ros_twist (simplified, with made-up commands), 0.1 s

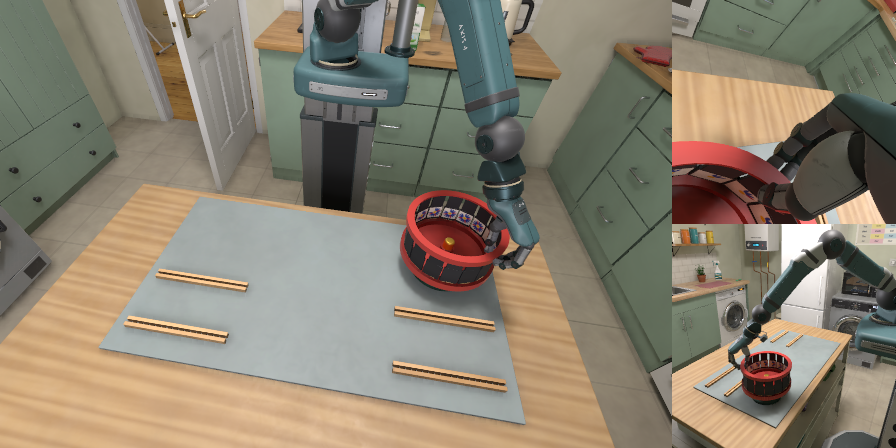R 537 411 975, -5 -8 -100, 74 66 -10, 13, tips 14 30 125, 21 58 126, 4 58 125. Base. Camera 1002 129 1479, -69 -7 -72, -15 99 5

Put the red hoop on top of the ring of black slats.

twist: {linear: {x: -0.001, y: 0.012, z: 0.001}, angular: {x: 0.00, y: 0.00, z: 0.00}}
gripper: {position: 0.000}
thumb: {thumb_x: 0.000, thumb_y: 0.000, thumb_z: 0.000}
index: {index_x: 0.000, index_y: 0.000, index_z: 0.000}
middle: {middle_x: -0.002, middle_y: 0.017, middle_z: 0.003}
cmd_vel: {linear: {x: 0.000, y: 0.000}, angular: {z: 0.00}}
